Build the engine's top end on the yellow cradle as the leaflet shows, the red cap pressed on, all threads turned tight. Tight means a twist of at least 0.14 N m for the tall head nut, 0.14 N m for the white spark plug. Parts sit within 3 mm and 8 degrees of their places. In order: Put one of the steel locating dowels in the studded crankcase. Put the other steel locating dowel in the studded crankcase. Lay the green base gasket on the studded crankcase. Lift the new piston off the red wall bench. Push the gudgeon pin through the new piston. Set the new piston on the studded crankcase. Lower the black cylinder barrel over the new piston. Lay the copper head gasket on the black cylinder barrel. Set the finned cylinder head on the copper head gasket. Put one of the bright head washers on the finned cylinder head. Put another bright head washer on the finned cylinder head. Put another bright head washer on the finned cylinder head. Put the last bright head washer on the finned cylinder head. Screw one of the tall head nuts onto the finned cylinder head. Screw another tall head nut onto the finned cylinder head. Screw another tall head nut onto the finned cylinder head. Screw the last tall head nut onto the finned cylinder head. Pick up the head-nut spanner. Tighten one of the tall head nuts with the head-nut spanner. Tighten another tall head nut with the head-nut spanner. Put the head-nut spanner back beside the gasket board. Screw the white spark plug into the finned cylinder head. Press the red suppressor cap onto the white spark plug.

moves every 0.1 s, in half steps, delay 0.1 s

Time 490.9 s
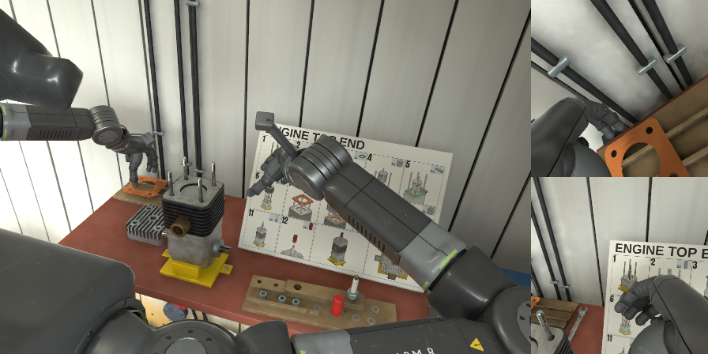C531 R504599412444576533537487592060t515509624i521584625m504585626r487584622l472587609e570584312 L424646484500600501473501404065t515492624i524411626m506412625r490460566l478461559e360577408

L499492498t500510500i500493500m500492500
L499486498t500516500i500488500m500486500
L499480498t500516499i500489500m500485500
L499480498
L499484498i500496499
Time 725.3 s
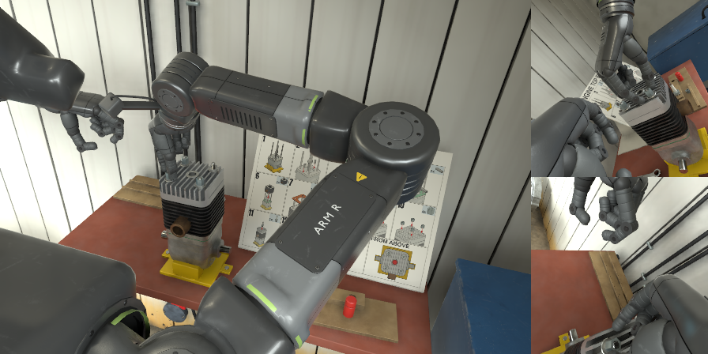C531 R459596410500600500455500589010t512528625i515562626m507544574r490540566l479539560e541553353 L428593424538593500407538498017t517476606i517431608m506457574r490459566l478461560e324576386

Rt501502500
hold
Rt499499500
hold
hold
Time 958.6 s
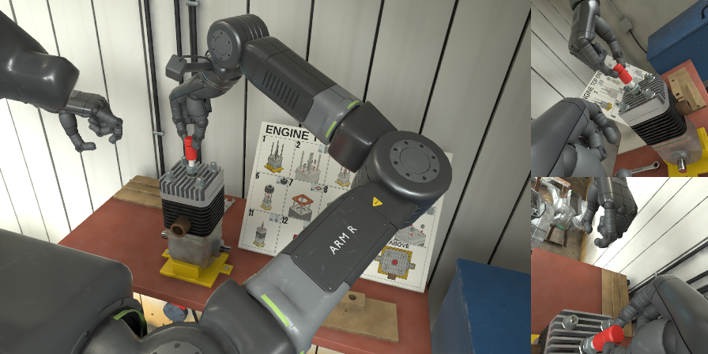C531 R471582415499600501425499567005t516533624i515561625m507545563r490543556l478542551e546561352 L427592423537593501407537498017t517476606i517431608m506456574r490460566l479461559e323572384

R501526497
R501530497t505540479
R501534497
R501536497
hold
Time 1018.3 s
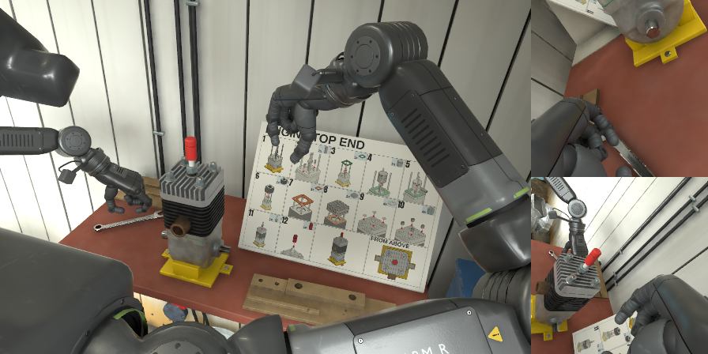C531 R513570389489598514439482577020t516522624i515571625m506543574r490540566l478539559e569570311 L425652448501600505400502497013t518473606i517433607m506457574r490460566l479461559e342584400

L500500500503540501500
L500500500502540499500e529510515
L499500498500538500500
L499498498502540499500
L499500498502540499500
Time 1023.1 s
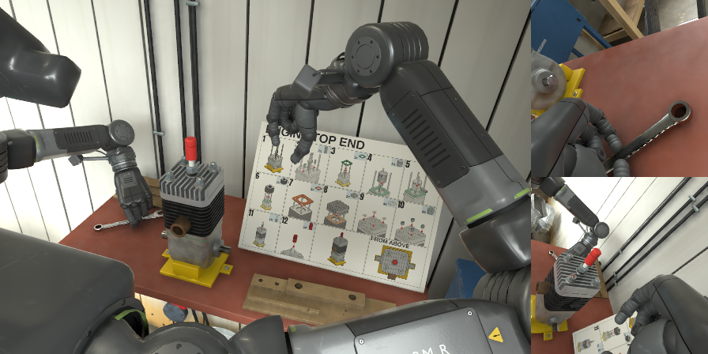C531 R513570389489598514439482577020t516522624i515571625m506543574r490540566l478539559e569570311 L426659448508600504455500589002t518466606i519442608m507456567r490459560l478460554e372593410

L497498499
L497496499
L497494499
L499490498
L499486498
L499484498t500495498i501505498m500499499r500499499l500499499
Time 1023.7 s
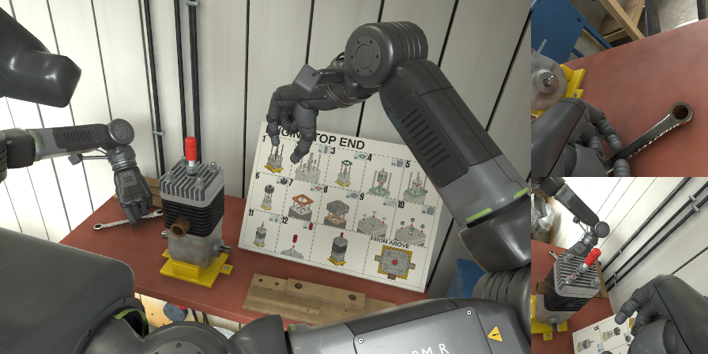C531 R513570389489598514439482577020t516522624i515571625m506543574r490540566l478539559e569570311 L426658448508600504455500589002t518466606i519443608m507457566r490459559l478459553e372593410

L497480499
L497474499m500499498r500499498l500499498
L499474498
L499480498
L499488498m500500499r500499499
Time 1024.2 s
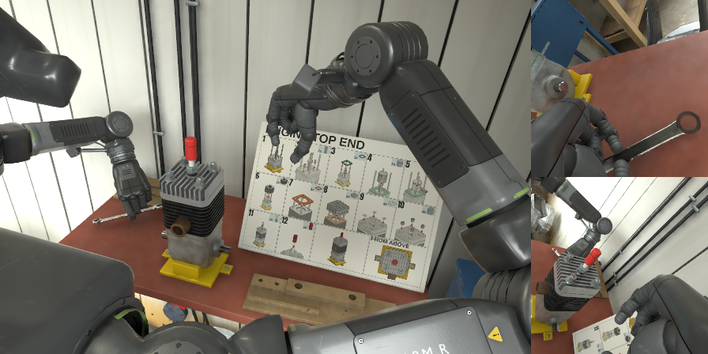C531 R513570389489598514439482577020t516522624i515571625m506543574r490540566l478539559e569570311 L426653448508600504455500589002t517466607i519444607m507455564r490458557l478458551e371591410

hold
hold
L507498502500498500500
L518498504500492500500
L535496509500484500500
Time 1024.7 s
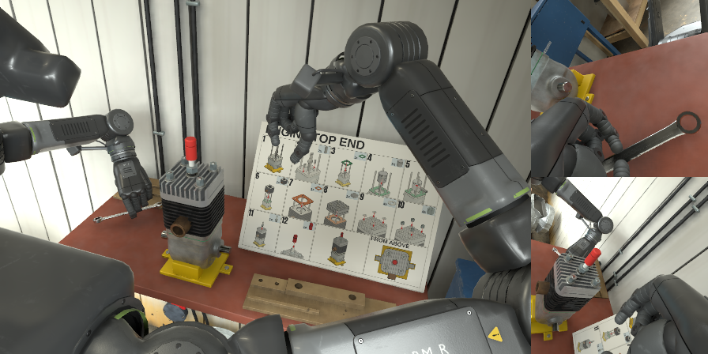C531 R513570389489598514439482577020t516522624i515571625m506543574r490540566l478539559e569570311 L428652449508600504453500588002t517466607i519444607m507455563r490457556l478458551e372591410

L548494515500478500500
L560494520500474500500t501494497
L566494519502472499500e550498504
L567492521502472499500e554496502
L565492522502472499500e555498500
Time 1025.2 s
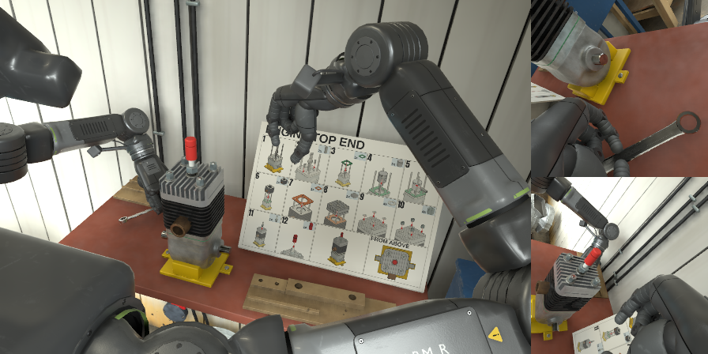C531 R513570389489598514439482577020t516522624i515571625m506543574r490540566l478539559e569570311 L443651454506600506434500575001t517466607i519444607m507455563r490457556l478458551e384591411

L565494518502470499500e554502498
L566496513502470499500e551504495
L567498509500470500500e549504494
L568500506500468500500e544504493
L569500504502466499500e535502496
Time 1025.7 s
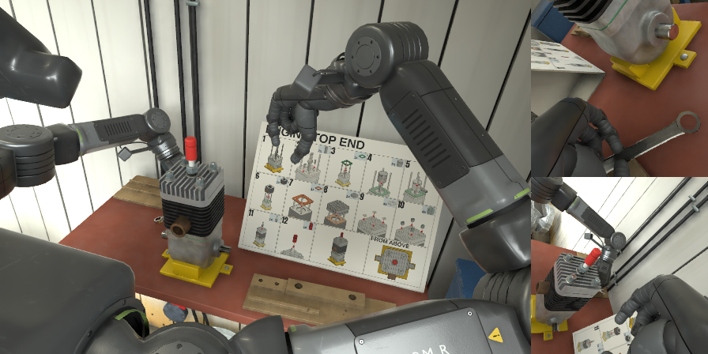C531 R513570389489598514439482577020t516522624i515571625m506543574r490540566l478539559e569570311 L460651458504600507418500557001t517466607i519444607m507455563r490457556l478458551e395591410

L568500502502468499500e535500490
L567502498502468499500
L565502499501470497500
L548510498499476498500
L527522497500486500500
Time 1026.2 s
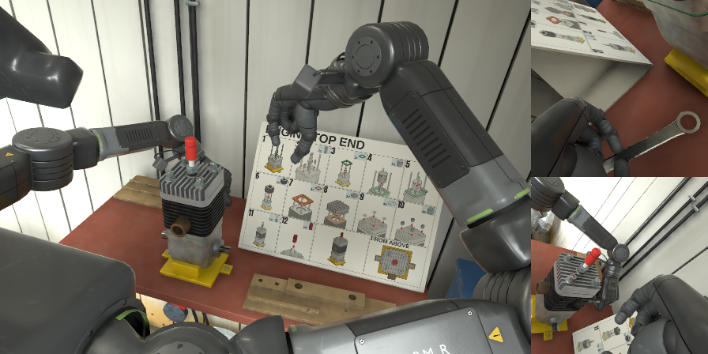C531 R513570389489598514439482577020t516522624i515571625m506543574r490540566l478539559e569570311 L478652459503600508405500531001t517466607i519444607m507455563r490457556l478458551e404592408

L510524499502494499500
L501522497t502494496i500503499
L496516499
L497512499
L499506496
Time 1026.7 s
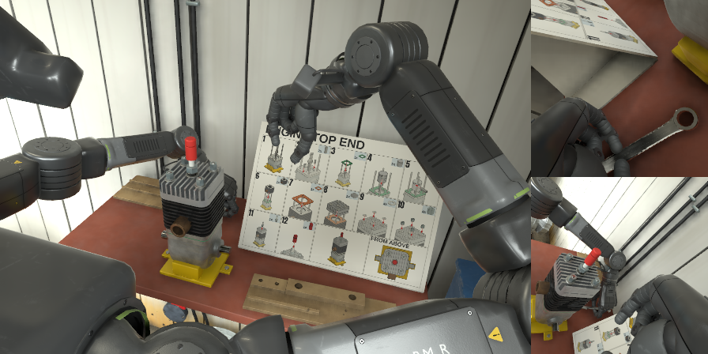C531 R513570389489598514439482577020t516522624i515571625m506543574r490540566l478539559e569570311 L480658459502600508404500527002t518466606i519443608m507455563r490457556l478458551e409596406

hold
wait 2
Lt501497499i500504498
Lt500499500i500501500
Lt500501500i500499500
hold
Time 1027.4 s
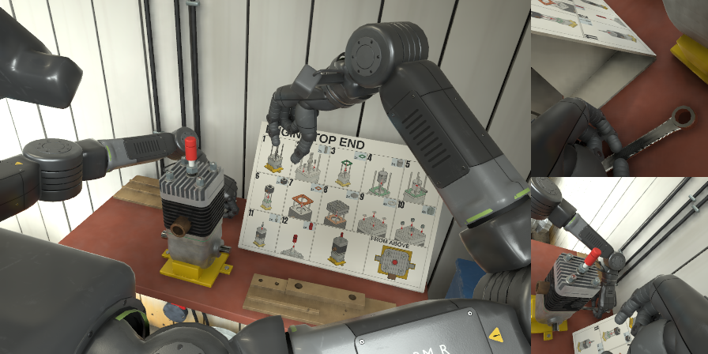C531 R513570389489598514439482577020t516522624i515571625m506543574r490540566l478539559e569570311 L480659459502600508404500527002t518465606i518442609m507455563r490457556l478458551e409596406

Lt500502500i500498500
Lt501503500i500497500
Lt500507500i499492500m500500502r500501501l500501501
Lt500507502i499489500m500501506r500500503l500500503
L497498499t499504501i498490500r500502506l500501503
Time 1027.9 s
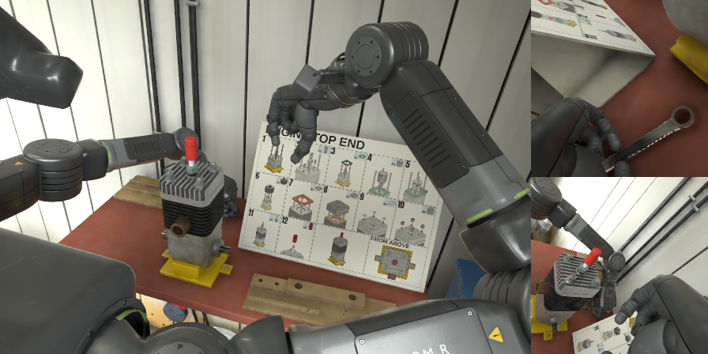C531 R513570389489598514439482577020t516522624i515571625m506543574r490540566l478539559e569570311 L480659459502600508404500527010t518471605i518437608m507455564r490458557l478459551e409596406

Li499493500m500500506r500501503l501502506
Lm500500506r500503504
L497490497r500502503l500500503
L497480497i499500501r500501503l500500502
L497466499i500503500r500500502
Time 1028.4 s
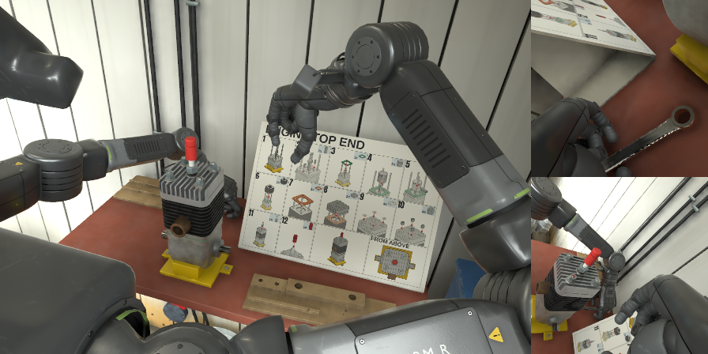C531 R514570389489598514439482577020t516522624i515571625m506543574r490540566l478539559e569570311 L480658459502600508404500527016t517474606i517428607m507456574r490461564l478460558e408595406

L497458499i500504500
L497462499r500499501l501500501
L497474497i500502500r500499501
hold
L497494499
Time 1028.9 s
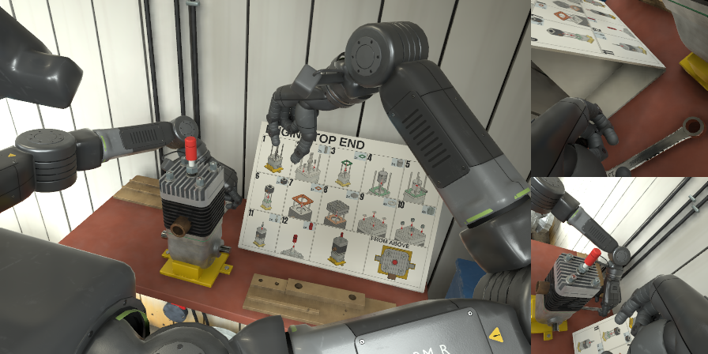C531 R513570389489598514439482577020t516522624i515571625m506543574r490540566l478539559e569570311 L480651459502600508404500527014t517474606i517432608m507456574r490460565l479461559e406591407

hold
hold
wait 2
L497498497
hold
hold
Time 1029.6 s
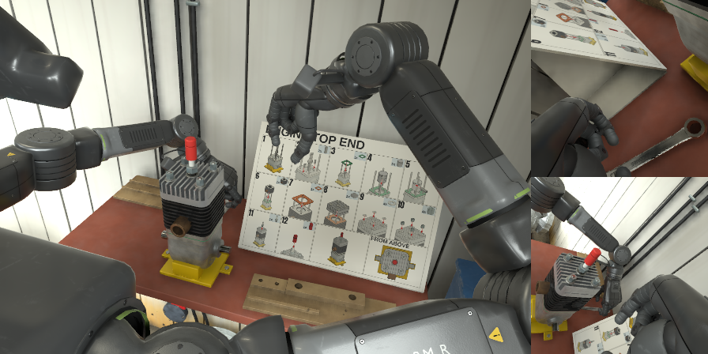C531 R513570389489598514439482577020t516522624i515571625m506543574r490540566l478539559e569570311 L480650459502600508404500527014t517474606i517433608m507456574r490460566l479461560e406591408

hold
L489492498
L476484498499498498500e470484510
L456470501499496496500
L439458502496496495500
L423448503495496493500
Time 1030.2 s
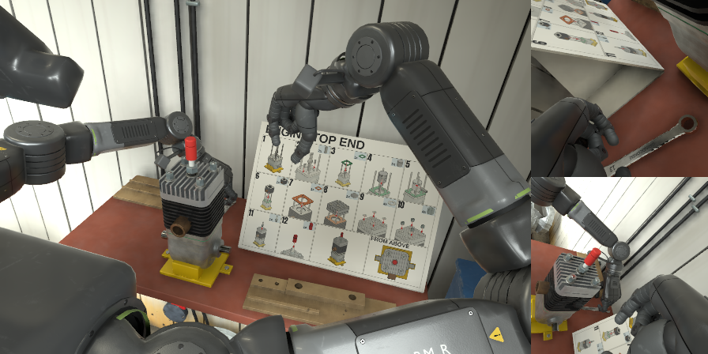C531 R514570389489598514439482577020t516522624i515571625m506543574r490540566l478539559e569570311 L474646459504600508403502525014t517474606i517433608m507456574r490460566l479461560e394587410

L416442502497496492500t500502500i500498500
L415438493497494491500e399470501
L422434483494494489500t500502500e399466490
L428430470494492489500
L434428457495490487500
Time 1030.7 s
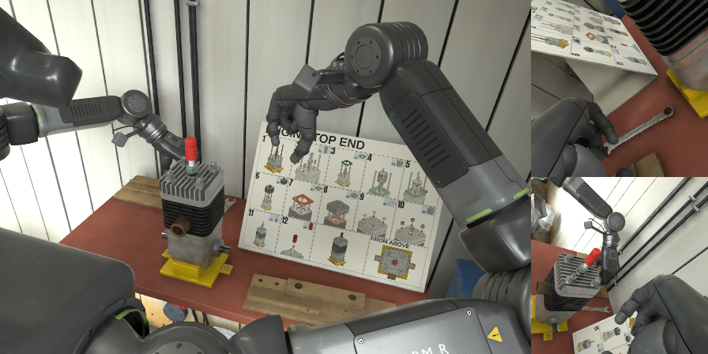C531 R513570389489598514439482577020t516522624i515571625m506543574r490540566l478539559e569570311 L454631457511599505403510520017t517475606i517431608m507456574r490460566l479461560e367579409

L442428444495490485500
L445426434493488486500
L449424431493488486500e406476454
L448422429495488485500e413478452
L450424429494490483500e415484445
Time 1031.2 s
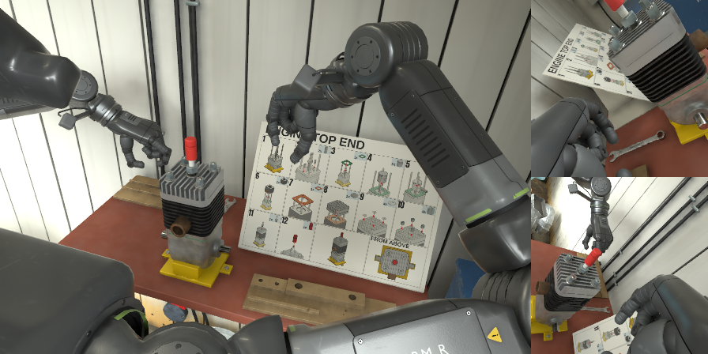C531 R513570389489598514439482577020t516522624i515571625m506543574r490540566l478539559e569570311 L440612442524597503403524509017t517476606i517431608m507456574r490460566l479461560e341573398

L450424430492490484500
L454432435493490486500
L462440445494490489500
L472458461497494492500
L483474476498496494500
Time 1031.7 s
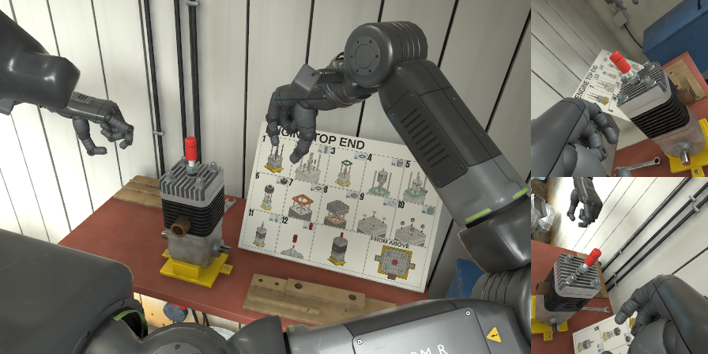C531 R513570389489598514439482577020t516522624i515571625m506543574r490540566l478539559e569570311 L429594425536593501407536498017t517476606i517431608m507456574r490460566l479461560e325572385

L494486487
hold
hold
hold
hold
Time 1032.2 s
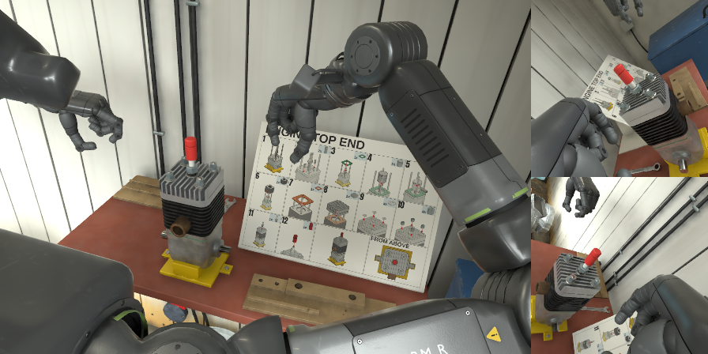C531 R513570389489598514439483577020t516522624i515571625m506543574r490540566l478539559e569570311 L428592423537593501407538497017t517476606i517431608m507456574r490460566l479461560e323572384

hold
hold
hold
hold
hold
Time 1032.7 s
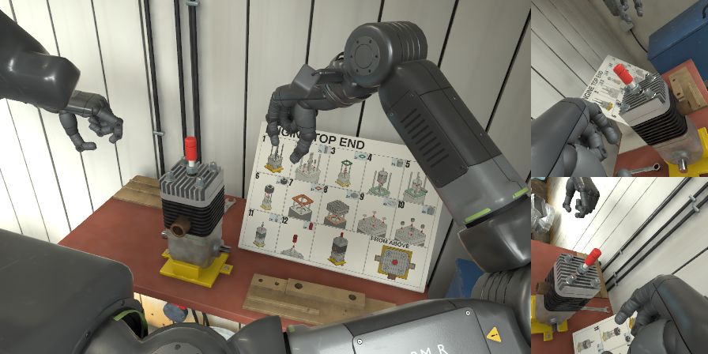C531 R513570389489598514439483577020t516522624i515571625m506543574r490540566l478539559e569570311 L428592423537593501407537497017t517476606i517431608m507456574r490460566l479461560e323572384

done
